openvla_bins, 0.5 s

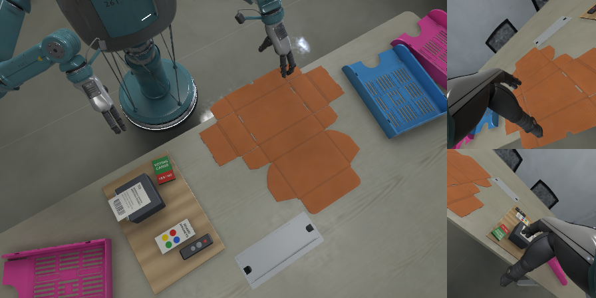R -327 -107 851, 0 34 94, 50 82 -29, 96, tips 15 -12 123, 21 106 124, 4 106 125. L 161 -284 924, -3 30 95, -64 -74 21, 96, tips 15 12 123, 21 -106 124, 4 -106 125. Base. Camera 1744, 0 -33 -94

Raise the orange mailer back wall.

128 128 128 128 128 128 255 128 128 128 128 128 128 128 128 128 158 132 130 131 122 124 255 128 128 128 128 128 128 128 128 128 128 128 128
